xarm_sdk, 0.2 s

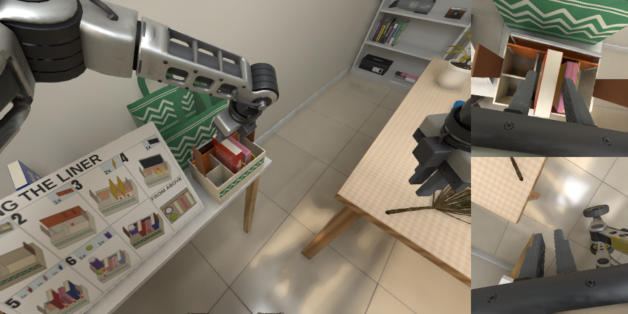R 308 -341 270, -1 -17 -98, -100 5 0, 15. L 507 26 208, 35 33 -88, 69 -72 0, 36. Base. Head 0 50. Camera 117 0 576, 64 0 -77, 0 -100 0
right.set_servo_cartesian([307.6, -340.9, 269.7, -180.0, -10.0, -92.9])
right.set_gripper_position(112)
left.set_servo_cartesian([507.1, 25.9, 208.1, 179.7, -28.7, 44.1])
left.set_gripper_position(276)
base.move(0.0, 0.0, 0.0)
head.move(0.0, 50.0)

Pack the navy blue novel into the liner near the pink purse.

right.set_servo_cartesian([307.6, -340.8, 269.9, -180.0, -10.0, -92.8])
left.set_servo_cartesian([495.1, 53.4, 247.9, 180.0, -28.5, 44.3])
left.set_gripper_position(356)
